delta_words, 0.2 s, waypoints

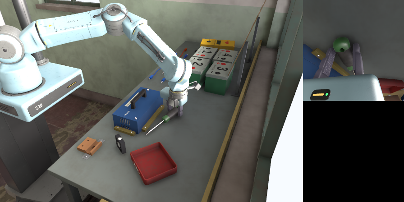R 88 561 740, 6 100 6, 73 0 -68, 42. Camera 582, -2 56 83, 100 4 0

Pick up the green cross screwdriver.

R down 5 tipaway 0
